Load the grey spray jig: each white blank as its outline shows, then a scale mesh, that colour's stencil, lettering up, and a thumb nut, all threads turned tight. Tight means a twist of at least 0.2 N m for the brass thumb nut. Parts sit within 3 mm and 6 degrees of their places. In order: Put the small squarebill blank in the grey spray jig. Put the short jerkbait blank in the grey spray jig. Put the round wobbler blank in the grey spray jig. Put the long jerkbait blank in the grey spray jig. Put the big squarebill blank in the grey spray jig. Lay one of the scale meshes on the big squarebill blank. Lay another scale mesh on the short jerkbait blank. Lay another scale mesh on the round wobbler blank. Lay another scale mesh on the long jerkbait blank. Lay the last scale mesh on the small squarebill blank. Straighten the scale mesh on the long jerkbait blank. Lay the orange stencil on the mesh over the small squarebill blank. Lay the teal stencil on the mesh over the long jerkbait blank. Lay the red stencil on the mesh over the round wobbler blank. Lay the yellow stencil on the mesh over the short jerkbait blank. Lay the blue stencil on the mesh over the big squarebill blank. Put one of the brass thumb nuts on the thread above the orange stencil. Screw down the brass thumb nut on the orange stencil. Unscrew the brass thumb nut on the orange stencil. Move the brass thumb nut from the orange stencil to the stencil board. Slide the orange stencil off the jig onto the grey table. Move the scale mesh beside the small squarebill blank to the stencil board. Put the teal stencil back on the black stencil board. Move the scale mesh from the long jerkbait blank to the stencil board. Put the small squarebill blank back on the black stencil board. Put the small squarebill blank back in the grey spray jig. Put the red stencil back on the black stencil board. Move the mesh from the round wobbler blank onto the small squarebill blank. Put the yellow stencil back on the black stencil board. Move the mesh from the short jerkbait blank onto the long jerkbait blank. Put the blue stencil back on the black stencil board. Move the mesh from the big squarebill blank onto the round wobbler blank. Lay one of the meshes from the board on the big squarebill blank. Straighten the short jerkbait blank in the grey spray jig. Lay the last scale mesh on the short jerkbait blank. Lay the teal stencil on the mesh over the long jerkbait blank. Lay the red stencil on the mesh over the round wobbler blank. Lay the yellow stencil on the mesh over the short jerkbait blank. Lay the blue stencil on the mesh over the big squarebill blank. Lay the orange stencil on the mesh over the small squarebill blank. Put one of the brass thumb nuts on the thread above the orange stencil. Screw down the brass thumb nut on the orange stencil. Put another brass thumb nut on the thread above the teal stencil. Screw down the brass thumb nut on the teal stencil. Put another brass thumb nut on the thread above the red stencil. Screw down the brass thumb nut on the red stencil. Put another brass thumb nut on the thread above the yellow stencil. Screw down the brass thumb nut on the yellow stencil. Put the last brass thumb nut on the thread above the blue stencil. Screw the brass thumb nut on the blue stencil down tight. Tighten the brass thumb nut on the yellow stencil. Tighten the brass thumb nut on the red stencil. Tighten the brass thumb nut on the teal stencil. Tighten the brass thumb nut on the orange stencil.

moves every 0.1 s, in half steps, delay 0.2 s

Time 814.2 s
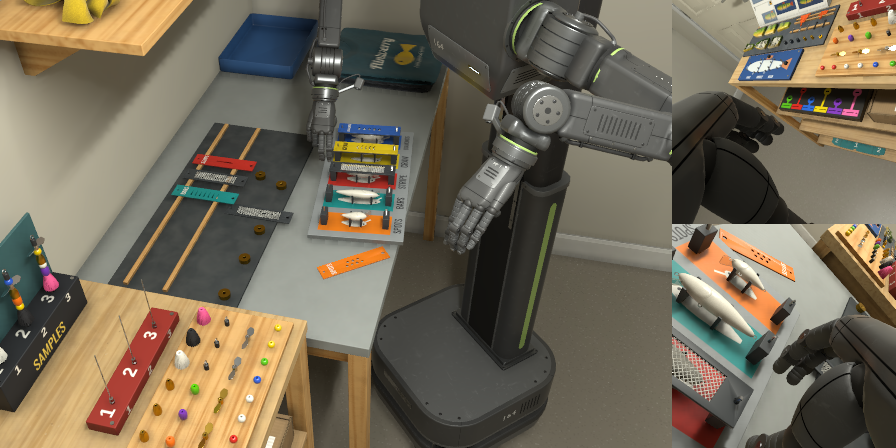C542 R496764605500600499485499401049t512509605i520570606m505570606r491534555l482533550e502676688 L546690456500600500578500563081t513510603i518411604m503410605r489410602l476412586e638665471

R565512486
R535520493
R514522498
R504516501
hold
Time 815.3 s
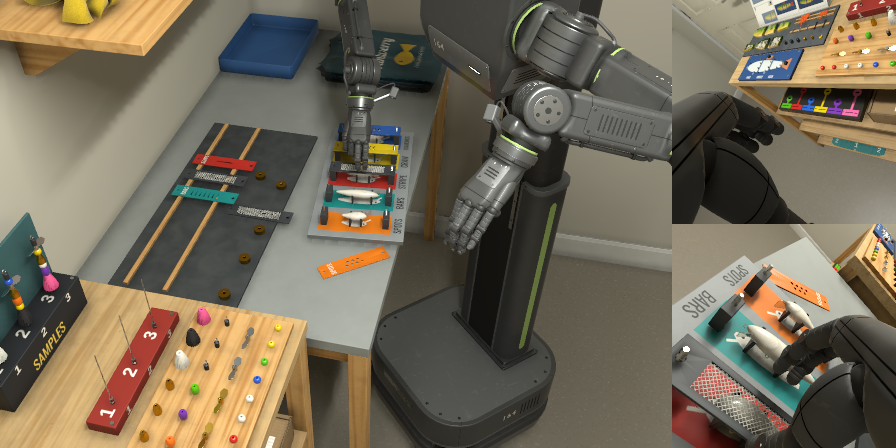C542 R510768602500600498486498401049t512509605i520570606m505570606r491534555l482533550e507685688 L546690456500600500578500563081t513510603i518411604m503410605r489410602l476412586e638665471

R502524501
R502520501
R502514501
Rt500502500i499497500m500497500
R500504500500502500500t500505500i499495500m500495500
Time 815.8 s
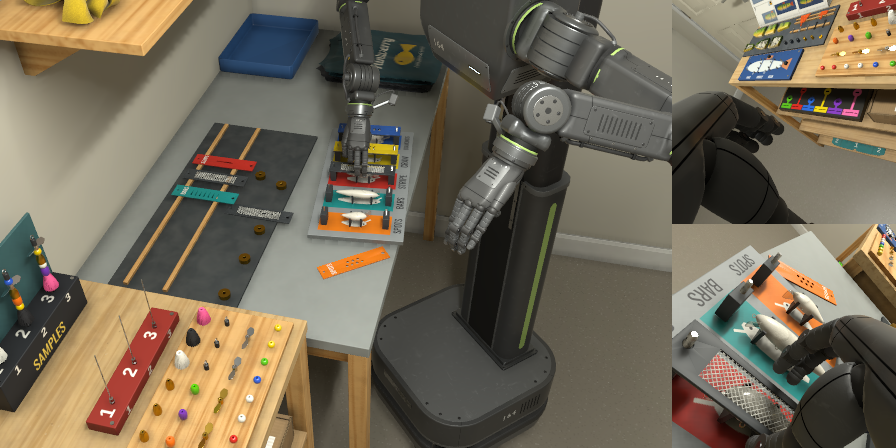C542 R510773602500600498486498401049t512509605i520570606m505570606r491534555l482533550e508688688 L546690456500600500578500563081t513510603i518411604m503410605r489410602l476412586e638665471

Rm500495500
R500500503500500497500t500504500i500495500m500494500
R500500503t500504500i500495500m500494500
Rt500504500i500495500m500494500
R502500501500500500500t500499500i500494500m500499500
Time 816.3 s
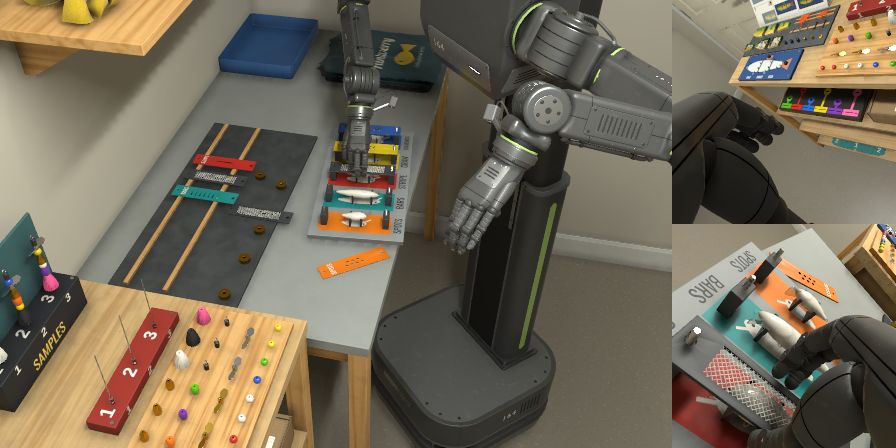C542 R510774602501600498486498401038t512513605i520564606m505564606r491534555l482533550e508689687 L546690456500600500578500563081t513510603i518411604m503410605r489410602l476412586e638665471

Rt500503499i500499499m500498499
Rt501509498i500498499m500496498r500500499l500500499
Rt501514498i500496499m500494498r500500497l501500498
Ri500494499
R500498500m500493498l501500498
R500496500r500500498l501500498
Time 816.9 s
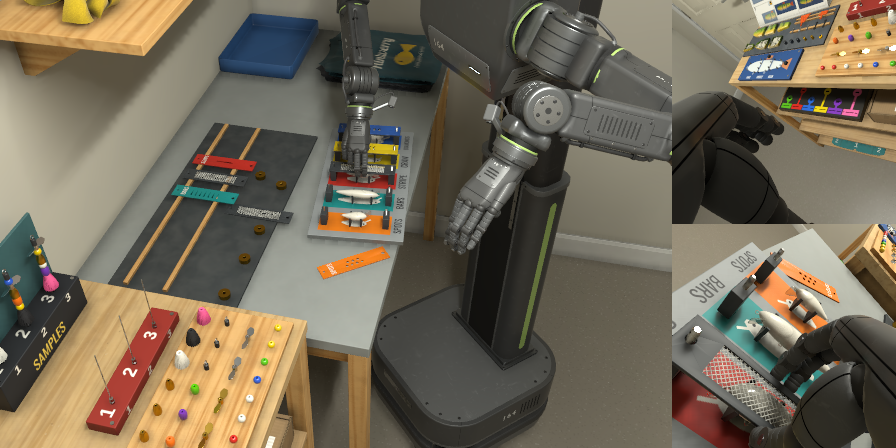C542 R510774602501600498486498401034t513515604i520562605m505561605r492534554l482533549e508689687 L546690456500600500578500563081t513510603i518411604m503410605r489410602l476412586e638665471

R500494500t501512498i499494499r500500498
R502490501r500500498l500500498
R502488501
R502486501r500500498l500500498
R502486501
